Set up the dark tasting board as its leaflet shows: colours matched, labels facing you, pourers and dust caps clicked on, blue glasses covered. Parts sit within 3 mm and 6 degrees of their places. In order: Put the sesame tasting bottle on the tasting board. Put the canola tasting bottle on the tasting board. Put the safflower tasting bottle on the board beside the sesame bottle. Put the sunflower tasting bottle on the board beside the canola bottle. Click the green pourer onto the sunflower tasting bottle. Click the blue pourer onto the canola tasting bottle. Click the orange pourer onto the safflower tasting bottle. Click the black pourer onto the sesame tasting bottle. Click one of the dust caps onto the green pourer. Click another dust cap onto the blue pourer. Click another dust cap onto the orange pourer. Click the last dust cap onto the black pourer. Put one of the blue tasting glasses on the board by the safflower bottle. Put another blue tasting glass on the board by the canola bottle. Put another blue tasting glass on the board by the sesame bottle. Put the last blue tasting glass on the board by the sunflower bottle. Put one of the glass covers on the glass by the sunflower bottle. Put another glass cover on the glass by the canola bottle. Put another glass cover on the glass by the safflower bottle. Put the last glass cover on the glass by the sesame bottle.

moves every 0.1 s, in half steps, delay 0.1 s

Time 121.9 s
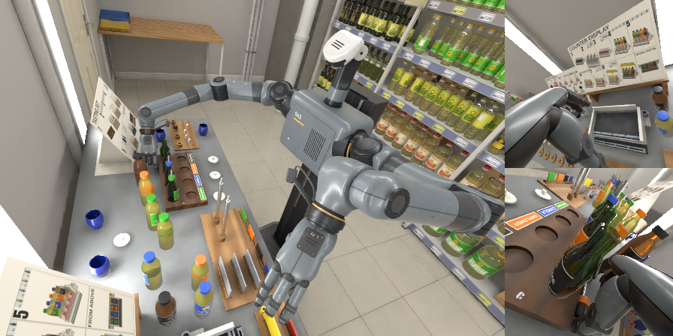C540 R416701470500600501524501403042t517506624i527584625m506544575r487540567e483619520 L531613302500600500553500585096t517513622i529394623m506393625r482393621e632583335

Ri500495500
Rt500499500i500499500
Rt500503500i500496500m500500499r500500499
Rt500508500i499493499m500500497r500500497
Rt500509500i499492499
Rt500510500i499491499m500500497r500500497
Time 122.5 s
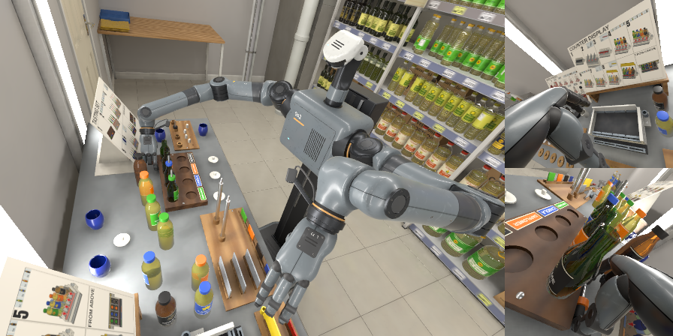C540 R416701470500600501524501403038t517507624i527580625m506544574r487540566e483619520 L531613302500600500553500585096t517513622i529394623m506393625r482393621e632583335

Rt501510500m500500497r500500497
Rm500500497r500500497
Rt502509500i499491499m500500497r500500497
Rm500500497r500500497
R500496500
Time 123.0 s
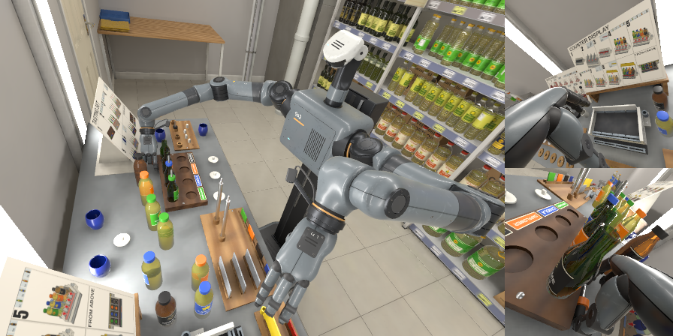C540 R416701470500600501524501403037t516508624i527580625m506544569r487540561e483619520 L531613302500600500553500585096t517513622i529394623m506393625r482393621e632583335

R499492499m500500497r500501497
R497482497
R497472500
R499458501t502509500m500501498r500501499e500474511
R500446500e500468514
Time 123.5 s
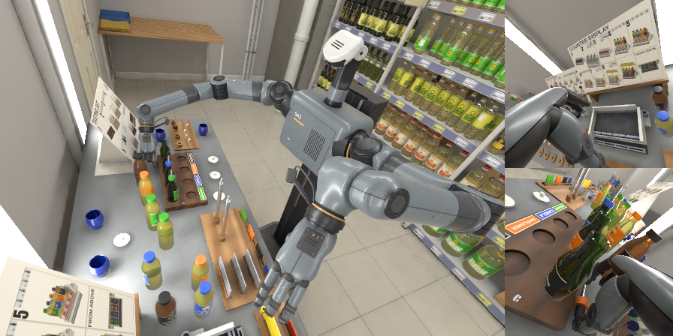C540 R415697470500600501524501403037t516508624i527580625m506544565r487541557e483617521 L531613302500600500553500585096t517513622i529394623m506393625r482393621e632583335

R500426500e503464520
R503414500e509456525
R501404501
R500402500499500499500
R500404500
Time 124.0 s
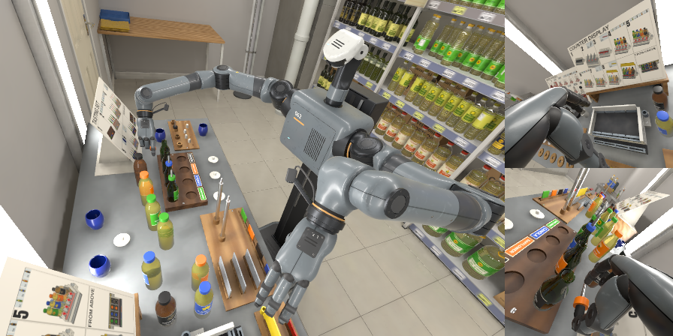C540 R415674470500600501524501403038t517508624i527580625m506545564r487542557e484604527 L531613302500600500553500585096t517513622i529394623m506393625r482393621e632583335

R500412500
R501428499
R501446499
R500470500
hold
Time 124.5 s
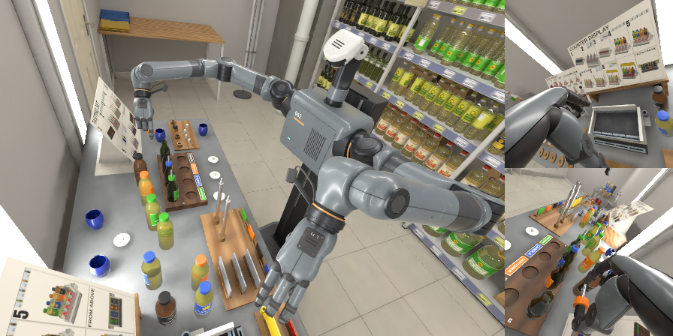C540 R415655470500600500524500403038t517508624i527580625m506545564r487542557e485599529 L532613302500600500553500585096t517513622i529394623m506393625r482393621e632583335

hold
hold
hold
hold
R500494500e501486499 L500496500
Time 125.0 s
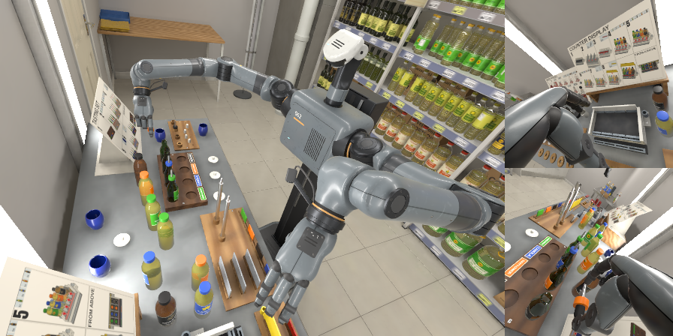C540 R415654470501600500524500403038t517508624i527580625m506545564r487542557e485599529 L531613302500600500553500585096t517513622i529394623m506393625r482393621e632583335

R500490500e500484500 L500490500e500490500
R500490500e501490501 L500490500e500490500
hold
hold
hold
B496500495
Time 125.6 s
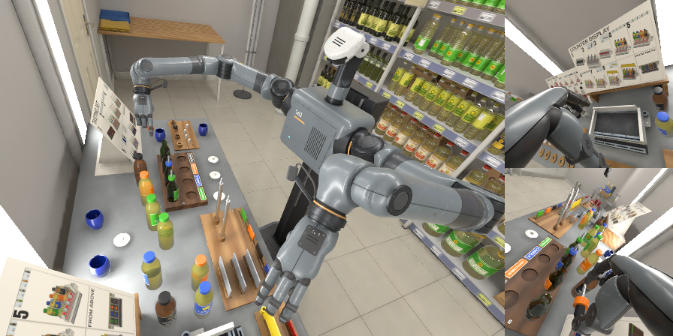C540 R415653470501600500524500403038t517508624i527580625m506545564r487542557e485597529 L531612302500600500553500585096t517513622i529394623m506393625r482393621e632581335

B485500481
L503498503 B470501461
R509494511 L507494510 B459502445
R509494517 B456503440
B462502449
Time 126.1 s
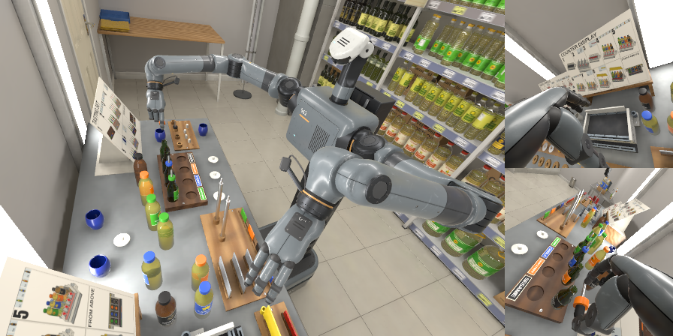C540 R426653491501600501516501401038t517508624i527580625m506545564r487542557e502597544 L526613313501600501560499580096t517513622i529394623m506393625r482393621e630581338

B473502465
R493504484
R490504482 L491512483
hold
hold
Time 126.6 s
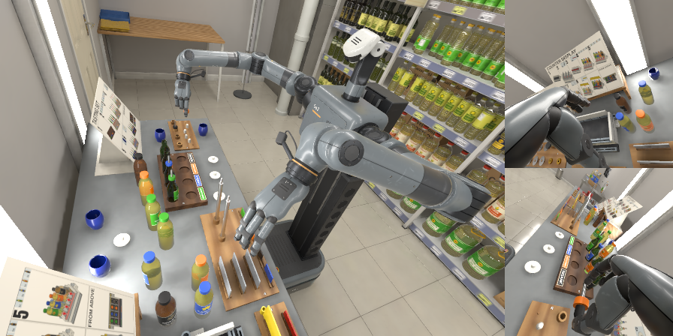C540 R441653515501600500505500400038t517508624i527580625m506545564r487542557e521597560 L522612328500600500568500573096t517513622i529394623m506393625r482393621e627581341

hold
hold
hold
hold
hold
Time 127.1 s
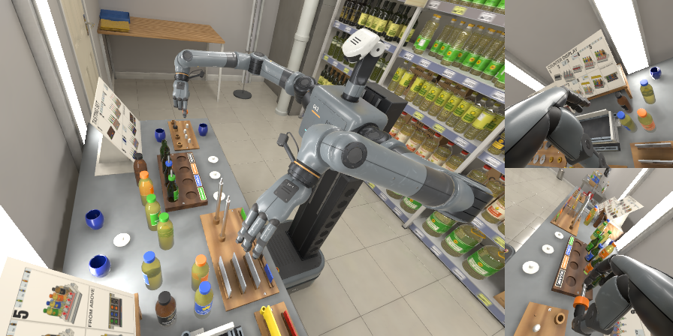C540 R441653516500600500505500400038t517508624i527580625m506545564r487542557e521597560 L523612329500600500568500573096t517513622i529394623m506393625r482393621e627581341

hold
R514510503500496500500 B500500500
R527526501500492500500
R544548498500488500500
R558566498500484500500
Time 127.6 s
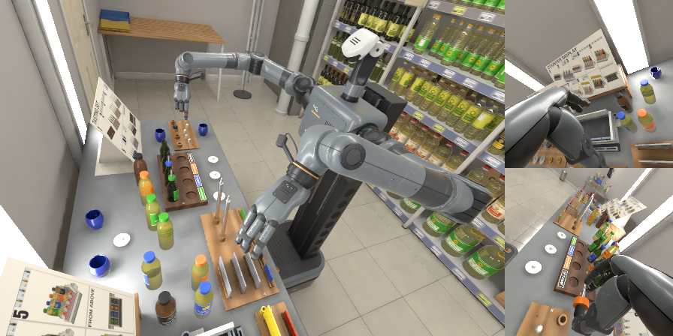C540 R444656515501600500508500400038t517508624i527580625m506545564r487542557e522597561 L523612329500600500568500573096t517513622i529394623m506393625r482393621e627581341

R569578498500480500500
R571580500500480500500
R571584500500480500500
R568586500499482501500
R564586498499482501500e513510510
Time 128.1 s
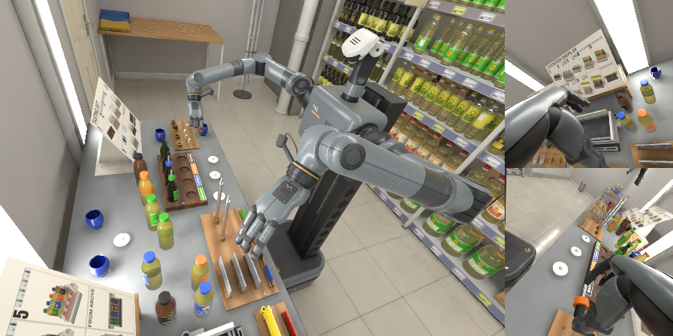C540 R461676515500600501525501403038t517508624i527580625m506545564r487542557e529599567 L523612329500600500568500573096t517513622i529394623m506393625r482393621e627581341

R557580500500484500500e506514506
R541560498500488500500e500514503
R525540500500492500500
R511518500
hold
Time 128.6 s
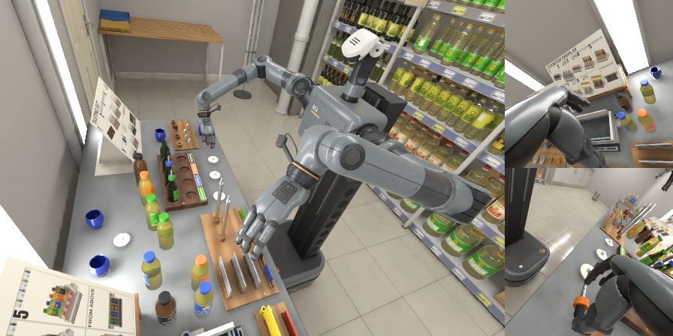C540 R474695515499600500537500407038t517508624i527580625m506545564r487542557e531603569 L523612329500600500568500573096t517513622i529394623m506393625r482393621e627582341

hold
hold
R499504499
R497512497500500497500
R497516497
R497516497
